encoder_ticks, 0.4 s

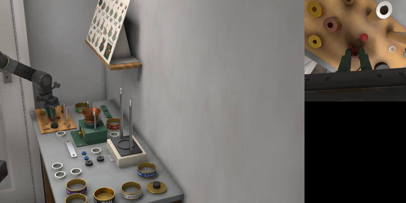R joints 26 26 100 3 45 -13, 434 -244 31, 17 -4 -98, -24 -97 0, 18. Torso joints 273. Base. Camera -1303 -1129 989, 89 18 -42, 21 -98 2
2341,2340,3182,2081,2558,1895,18,273,0,0,2048

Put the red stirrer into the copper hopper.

2357,2323,3163,2085,2595,1870,0,273,0,0,2048
